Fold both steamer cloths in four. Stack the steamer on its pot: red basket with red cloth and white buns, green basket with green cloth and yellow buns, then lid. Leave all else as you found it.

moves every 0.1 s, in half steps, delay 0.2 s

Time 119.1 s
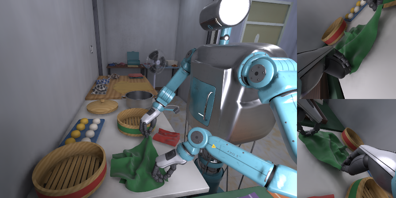C522 R502608400492599494419490443000t514542624i521549625m504544624e531585487 L520623352499600500600501506000t516455619i521446622m504442623e599573303

Lt502489496i500511496m500504500
Lt502488495i500512495m500504499
Lt503487495i499513495m500505499
Lm500505498
Lt503487494
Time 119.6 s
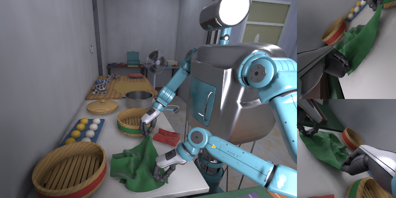C522 R502608400492599494419490443000t514542624i521549625m504544624e531585487 L520623352499600500600501506000t515453620i521446623m504446623e599573303

Lt503486494i499515494m500504499
hold
hold
Lt504485493i501516493m501503499
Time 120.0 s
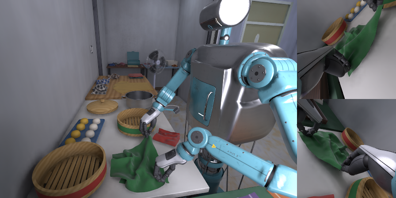C522 R502608400492599494419490443000t514542624i521549625m504544624e531585487 L520623352499600500600501506000t514452620i519445624m504449622e599573303

hold
hold
L500502500m500503498
Lt503485493
